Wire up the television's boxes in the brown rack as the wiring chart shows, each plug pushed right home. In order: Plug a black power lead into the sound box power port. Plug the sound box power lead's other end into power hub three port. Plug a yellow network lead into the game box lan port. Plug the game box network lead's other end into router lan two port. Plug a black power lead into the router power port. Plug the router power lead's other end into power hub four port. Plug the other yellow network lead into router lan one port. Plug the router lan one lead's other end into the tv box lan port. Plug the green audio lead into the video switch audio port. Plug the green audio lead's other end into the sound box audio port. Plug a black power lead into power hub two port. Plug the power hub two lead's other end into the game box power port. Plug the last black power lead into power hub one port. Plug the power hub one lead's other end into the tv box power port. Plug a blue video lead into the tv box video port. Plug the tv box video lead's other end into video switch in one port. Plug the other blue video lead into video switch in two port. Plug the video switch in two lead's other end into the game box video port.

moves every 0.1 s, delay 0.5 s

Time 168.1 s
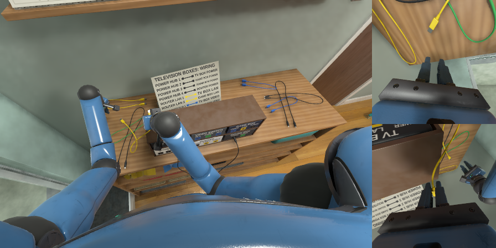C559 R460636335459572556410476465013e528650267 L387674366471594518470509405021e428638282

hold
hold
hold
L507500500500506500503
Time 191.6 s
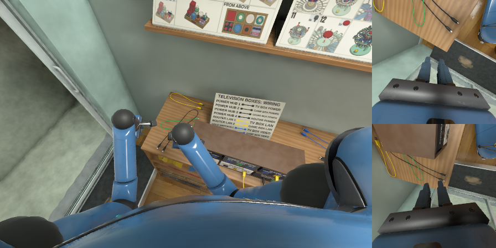C559 R487667326486592536492535407021e543654256 L440667338494594533490533406021e443653250

R482524510493472496500 L483505502498483495500
R482526510492472497500 L483505501498483495500
R483527510491472498500 L484506500498483495500
R483528510490472500500 L484507501498483495500
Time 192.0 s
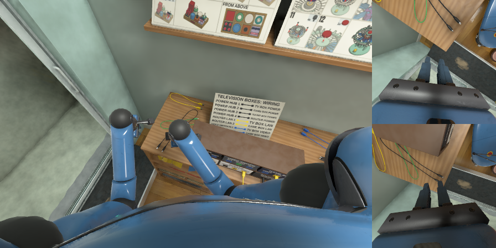C559 R482673329485595526517528406021e539653261 L436668338494595531505532405021e442652251

R483530509488472501500 L485508501497483495500
R484531507487475502500 L488508501497483496500
R486530504487478503500 L491508501497485497500
R491526501488483503500 L494507500498488498500
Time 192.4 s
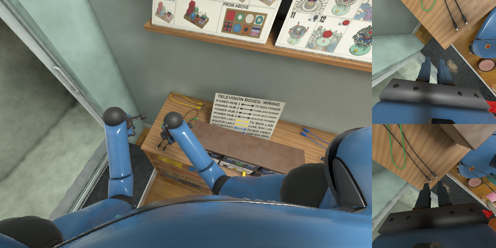C559 R474685333483598506557515419021e532650270 L428671339494596527531527409021e440652253

R494520499490488502500 L497505500498490499500
R497513497492491502500 L498504500498492500500
R498508497494494502500 L499503500499495500500
R499505499
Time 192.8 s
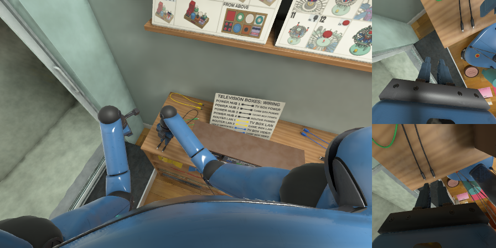C559 R467699336483596480583503445021e524644283 L423675339495598521555520419021e439651255

L500500500500499500500
R500500499500500500500
hold
R500501499
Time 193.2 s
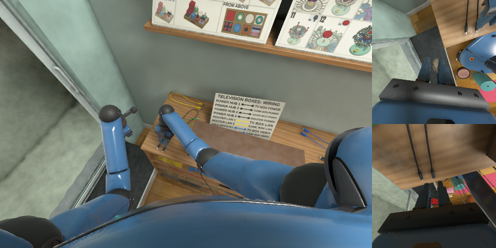C559 R465706335484592465591500458021e520639291 L422677339493598518564518426021e438651257

R501511499500502500500
R501521499500504500500
R500523499500504500500
R500520500
R500514500
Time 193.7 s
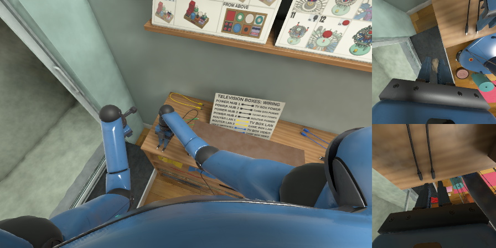C559 R465706335484592464591500458021e519638292 L422677340493598518565518426021e438651257

R500508500
hold
R500501500
R500500500501500500479
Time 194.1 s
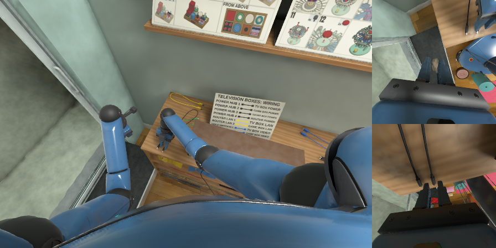C559 R465715335482592465589499454021e519638293 L422677340493598518565518426021e438651257

hold
hold
hold
hold
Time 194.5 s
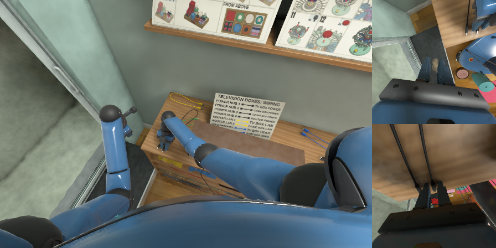C559 R465718335482592465589500454021e518637294 L422677340493598518565518426021e438651257

hold
R500493501502499500500
R499486503505498500500
R500479503507498499500
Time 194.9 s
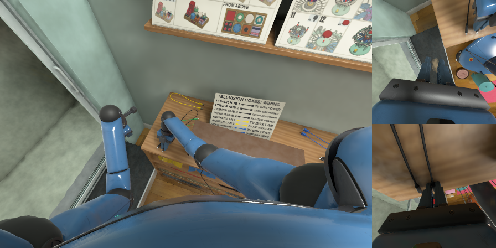C559 R465718335482592466589500454009e518637293 L422677340493598518565518426021e438651257

R503473503509498499500 L502501500499499500500
R508468502511499500500 L506505501498498499500
R516466501513499501500 L512509502496495499500
R527467501514498502500 L520515503492491500500
R537470501513498503500 L529521503489488502500
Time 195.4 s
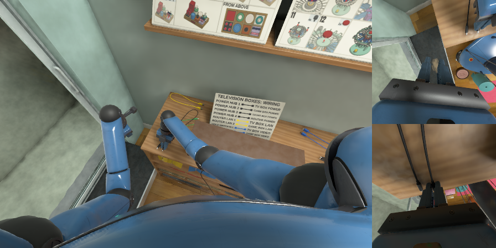C559 R464714336483594470590502456009e520640289 L422677339493598518565518426021e438651257

R541474500512498504500 L538528504486485503500
R540478498512498503500 L542533503484484505500
R530485497509498502500 L540533501484487506500
R518491498505499501500 L535531499486491505500
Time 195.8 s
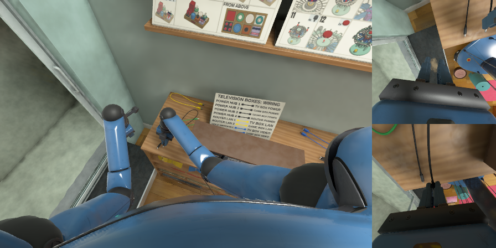C559 R470700337483598488591511459009e529647278 L426680340493599512570513429021e440650260

R508495499 L527526497488493504500
L521521496490495503500
L516515496493497502500
L512510496495498502500
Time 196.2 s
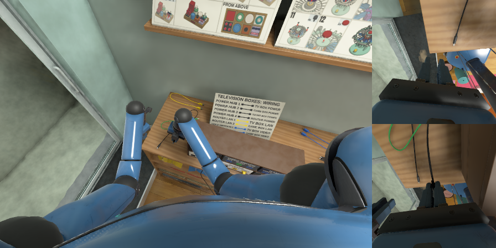C559 R486689336478597505591523465009e539652266 L442693342487598488583504445021e446645271

L506505497497499501500
hold
L500499499
hold
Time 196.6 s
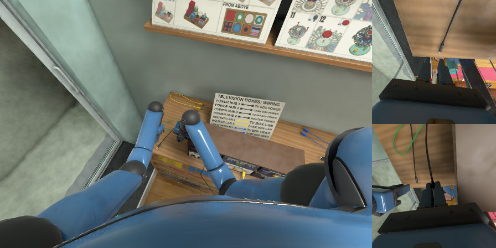C559 R489687336477597508591524466009e541653265 L453704340483593469588500452021e451639281

hold
L501512501500503500500
L502523502500505500500
L502524502
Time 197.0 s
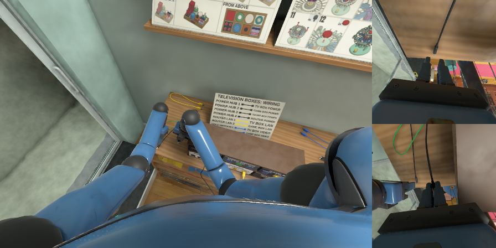C559 R489687336477597508591524466009e540653265 L455706340482592465589500454021e452638282

L501520502
L500514500
L500508500
L500504500
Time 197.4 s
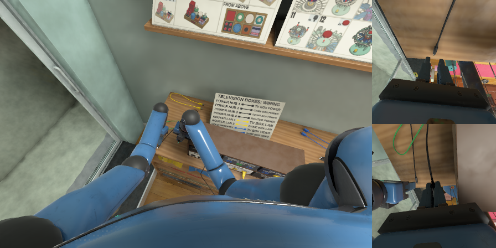C559 R489687336477597508591524466009e541653265 L456710340481592466587500451021e453637284

hold
hold
L500500500500500500479
hold
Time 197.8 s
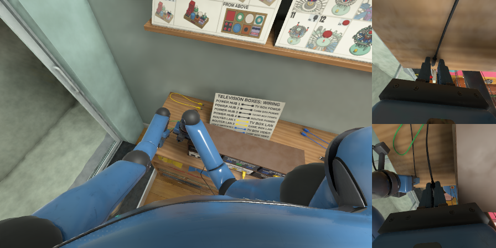C559 R489687336477597508591524466009e541653265 L456718340480592466586500450021e454635287

hold
hold
hold
hold
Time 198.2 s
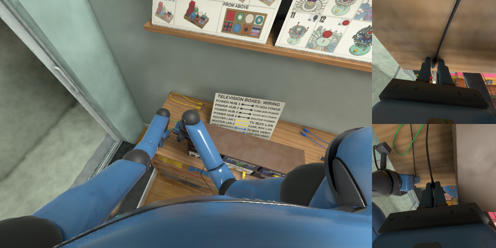C559 R489687336477597508591524466009e541653265 L456718340481592466586500450021e453635287

hold
hold
hold
R498500496 L498496498501500500500
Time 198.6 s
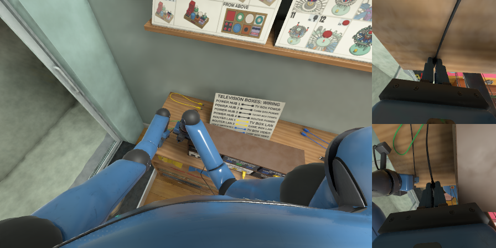C559 R489687336477597508591524466009e541653265 L456718340480592466586500450010e454635287

R496500492501501500500 L496493496502500499500
R494499488501502500500 L494490492503500498500
R493499484501503500500 L491488488504501497500
R492501481501505500500 L488489484506502497500
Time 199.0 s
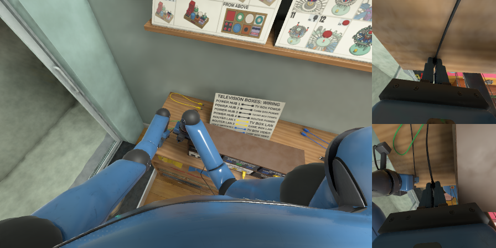C559 R489687336477597508591524466009e541653265 L456718340481592466586500450010e454635287

R492502479501507501500 L486491481507503497500
R493502478501508502500 L484493477507504496500
R494502477501510502500 L482493475508505496500
R495501476501512502500 L481491473509507496500
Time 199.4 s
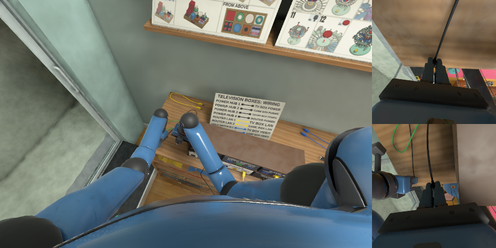C559 R487687331477597510590525463009e542653261 L454714337483594471586500449010e450642277

R496500475501513503500 L480490471510510496500
R498499475501515504500 L480488470510514496500
R499497476501517504500 L480485471510517496500
R501496480501518504500 L483484475509519498500
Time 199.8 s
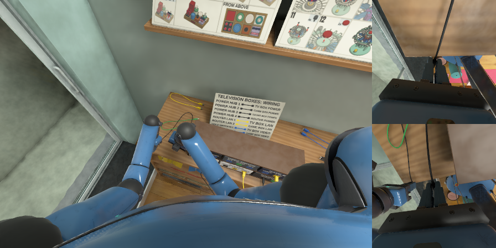C559 R484688322477596514584527453009e546654254 L447711328487598483583501444010e446650258

R502495484500518505500 L485485480508520499500
R502494487500518505500 L487487484507521500500
R503494489500517505500 L489487486507521501500
R503494490500517505500 L490486488506522502500
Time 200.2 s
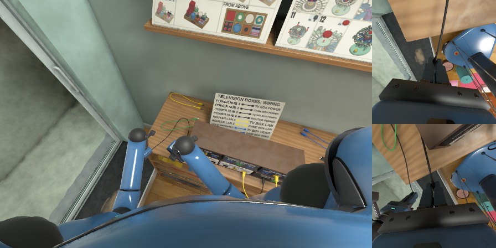C559 R483687311476595521569532435009e553654247 L438705315493600500571506429010e443654235

R504492491500518506500 L492485489506522502500
R505491493499518506500 L493483490506522503500
R505490495498519506500 L495482492505523505500
R506489497498520505500 L497482495504523506500
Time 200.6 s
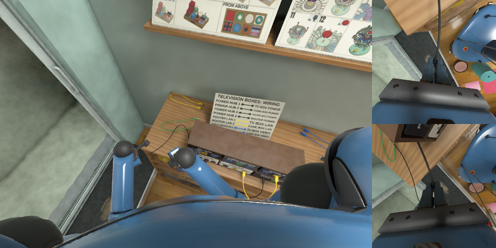C559 R484685305476593528547537420009e559654242 L432699307495599514545515412010e444654220

R506489498498520505500 L498483496504523506500
R506489500498520505500 L499482498504523507500
R507488501498520505500 L500482499503523507500
R507488501497521505500 L501483500502523507500
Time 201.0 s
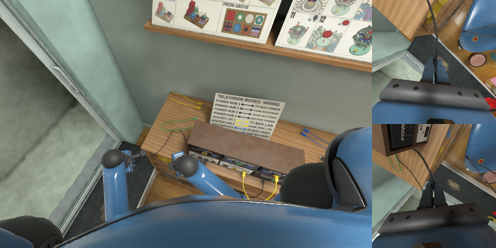C559 R486681302477591534519539410009e563653241 L429691303497597524512524404010e447652213

R508488501497522505500 L502483500502523507500
R508489502497522505500 L502484501502523508500
R508489503497521506500 L502485502501523508500
R508489503497522507500 L503485502501522509500
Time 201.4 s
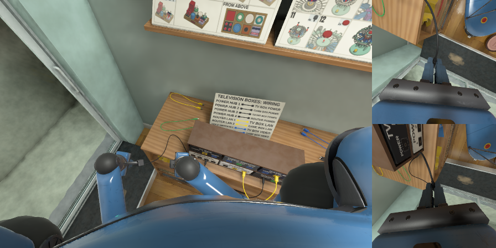C559 R489676301481590538488536408009e564653241 L429683302497595531475529408010e448652210

R508490503497523507500 L504486502501522509500
R508491504497523507500 L504488502501522509500
R508492504497522507500 L504488503501522509500
R508493504498522508500 L505490504501521509500
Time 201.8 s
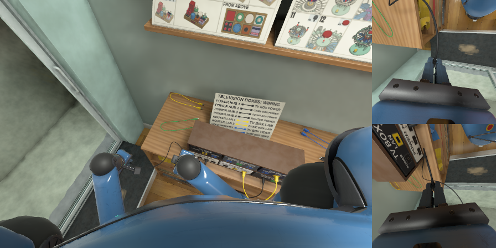C559 R492671302486591539455529416009e562653242 L430676302497594534442526423010e448652210

R508493505498522509500 L505492505501520509500
R508495506497521509500 L505493505501519509500
R507496506497519509500 L505494504501517509500
R505496505498515507500 L504495504501514507500
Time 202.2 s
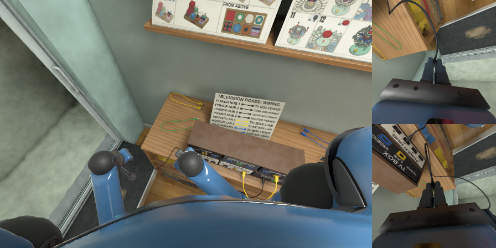C559 R496667304489591539426519435009e560653243 L431671303496593537416517448010e447652211

R504497503499511505500 L503497503500510505500
R502499501500506503500 L502498501500505503500
L501499500500502501500
R500500500
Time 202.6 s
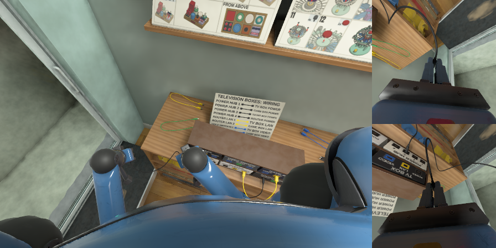C559 R499665306489591539408505462009e559653242 L434668305494592539403505474010e445652213

L500500500
hold
B495497495
B487491486
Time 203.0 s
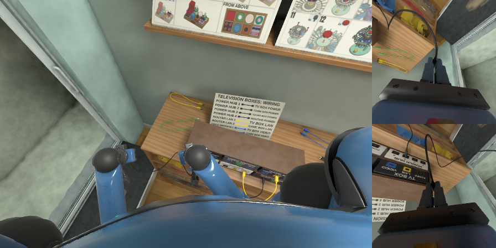C559 R500664307489591540404500472009e560653242 L434667306494591540401500484010e445652213

B478485476
R504498496500500501500 B470480468
B463477462
B460475458
B459474457
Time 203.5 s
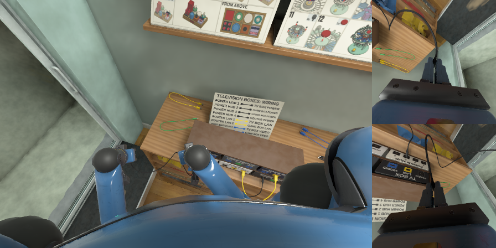C559 R501664306489591539404501472009e561653240 L435667305494592540401501484010e446652212

B461475459
R498500501 B465478462
B471482468
B478486476
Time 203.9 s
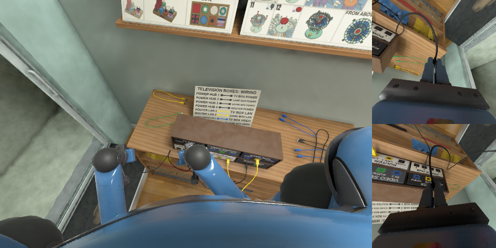C559 R500664307488591539404500472009e559653242 L434667306494591540401500484010e444653213

B487491486
hold
hold
hold
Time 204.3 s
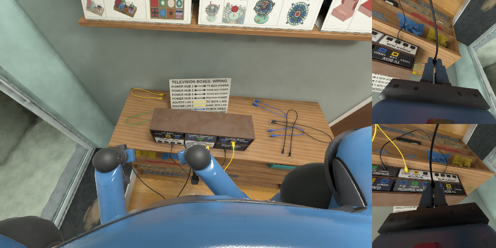C559 R500664307488591539404500472009e559653242 L434666306493591540401500484010e444653214

hold
hold
hold
hold
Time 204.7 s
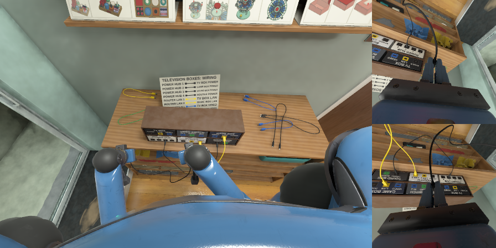C559 R500664307488591539404500472009e559653242 L434667306494591540401500484010e444653214

hold
hold
R496512502499504500500 L502510501500502500500
R494526502499508500500 L506520499499503500500
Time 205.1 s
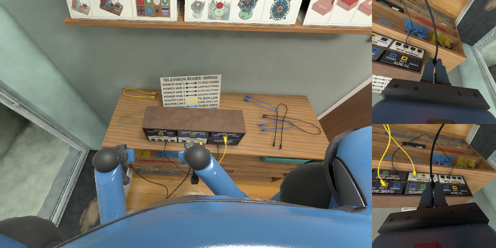C559 R500664307488591539404500472009e559653242 L434667306494591540401500484010e444653213

R493539501499511500500 L510530497499504500500
R492549503499513500500 L512537497500506500500
R491556510500513500500 L513541499500507500500
R492558518500512500500 L513541502500506500500
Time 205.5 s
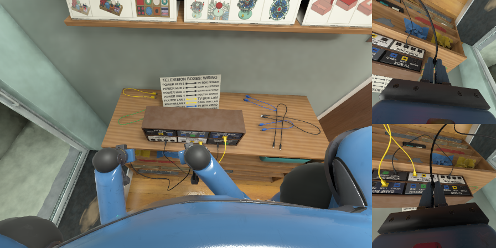C559 R499666307489591539403500474009e560653242 L435668306494591540401500485010e445652212

R494552531500510500500 L512534509500505500500
R496543542500508501500 L511525515500504500500
R498533544500505501500 L509516514500503500500
R501525541 L506509509500502500500
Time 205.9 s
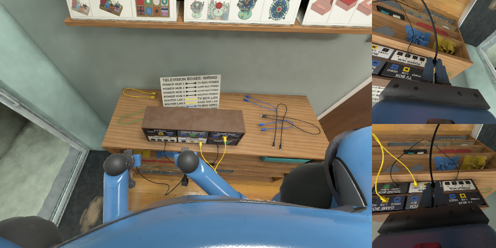C559 R495687310497592539400500492009e560653242 L440684306497592539400500493010e443651206

R502515534501501500500 L503504504
R502508525
R501503513
R501501504
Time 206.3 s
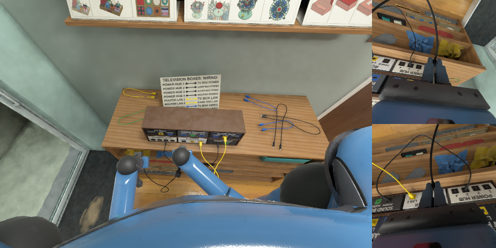C559 R494707325502592539400500504009e551654248 L445696310499592539400499499010e442651208

hold
hold
R500499500
hold
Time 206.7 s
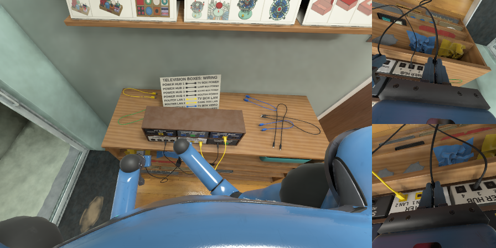C559 R495712336502592539400500505009e546654253 L445697311499592539400499500010e442652209

hold
R499499500
hold
hold
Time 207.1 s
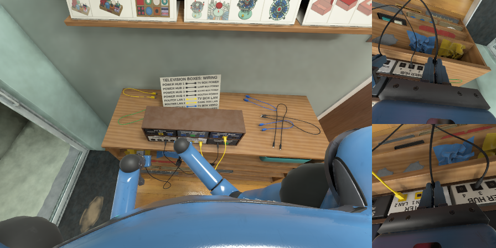C559 R495712337502592539400500505009e546654253 L445697311499592539400499500010e442652209

hold
hold
hold
hold
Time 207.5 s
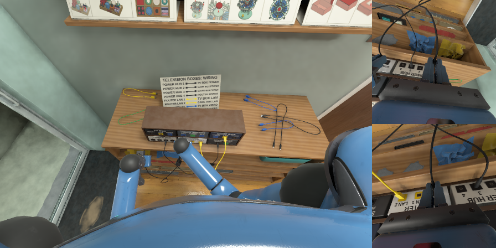C559 R494712337502592539400500505009e546654254 L445697312499592539400499500010e442652209

R500500501
R500500503
R500501505499500500500
R500501505
